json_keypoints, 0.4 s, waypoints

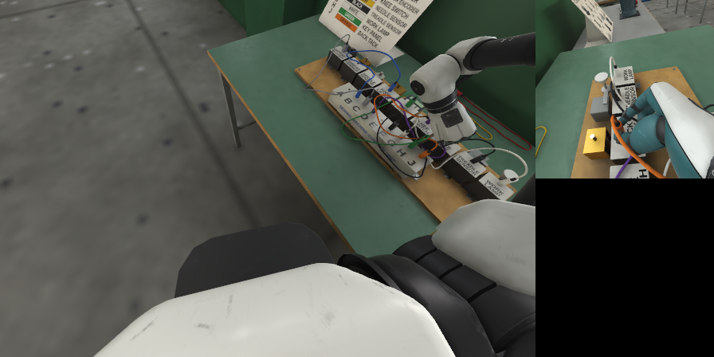R 338 -661 101, 1 -71 -70, -100 1 -2, 2, tips 14 34 125, 16 57 126, 7 45 63, -11 43 56, -22 42 51. Base. Head -12 57. Camera 133 -20 524, 38 -11 -92, -21 -98 3
{"arm": {"points": [337.1, -575.5, 184.7, 348.6, -661.2, 100.8, 326.9, -660.9, 100.3], "thumb": [14.1, 34.0, 124.6], "index": [15.9, 56.7, 125.9], "middle": [6.7, 44.9, 62.9], "ring": [-10.5, 42.9, 56.1], "little": [-22.0, 42.0, 51.2]}, "base": [0.0, 0.0, 0.000], "head": [-0.215, 1.002]}

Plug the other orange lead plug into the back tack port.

{"arm": {"points": [335.4, -583.0, 178.4, 346.0, -669.0, 94.8, 326.1, -668.7, 94.3], "thumb": [16.1, 44.0, 121.6], "index": [17.9, 46.6, 122.9], "middle": [6.6, 44.9, 63.9], "ring": [-10.7, 43.1, 55.8], "little": [-21.2, 41.1, 50.9]}, "base": [-0.8, 0.2, 0.000]}
